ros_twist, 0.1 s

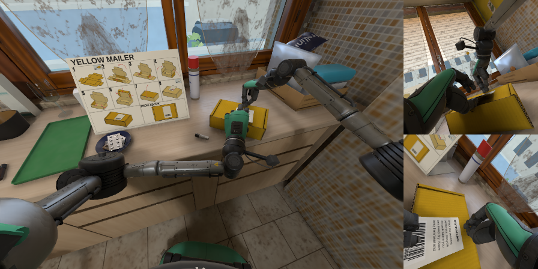R 670 -132 79, 6 4 -100, 78 62 7, 0, tips 14 43 122, 25 48 125, 4 49 124, -10 43 54, -22 42 50. L 543 -100 98, 85 -22 -47, -49 -6 -87, 19, tips 15 -28 124, 24 -62 125, 6 -63 126, -10 -41 61, -22 -40 54. Base. Head 6 40. Camera 127 9 421, 69 8 -72, 11 -99 -1

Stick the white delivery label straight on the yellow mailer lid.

right_twist: {linear: {x: 0.000, y: 0.000, z: 0.000}, angular: {x: 0.00, y: 0.00, z: 0.00}}
right_gripper: {position: 0.000}
right_thumb: {thumb_x: 0.000, thumb_y: 0.000, thumb_z: 0.000}
right_index: {index_x: 0.000, index_y: 0.000, index_z: 0.000}
right_middle: {middle_x: 0.000, middle_y: 0.000, middle_z: 0.000}
right_ring: {ring_x: 0.000, ring_y: -0.005, ring_z: 0.010}
right_little: {little_x: 0.000, little_y: 0.000, little_z: 0.000}
left_twist: {linear: {x: -0.037, y: 0.065, z: -0.078}, angular: {x: 0.32, y: 0.44, z: -0.20}}
left_gripper: {position: 0.020}
left_thumb: {thumb_x: 0.000, thumb_y: 0.000, thumb_z: 0.000}
left_index: {index_x: 0.000, index_y: 0.000, index_z: 0.000}
left_middle: {middle_x: 0.000, middle_y: 0.000, middle_z: 0.000}
left_ring: {ring_x: 0.000, ring_y: 0.000, ring_z: 0.000}
left_little: {little_x: 0.000, little_y: 0.000, little_z: 0.000}
cmd_vel: {linear: {x: 0.000, y: 0.000}, angular: {z: 0.00}}
head: {pan: 0.00, tilt: 0.00}
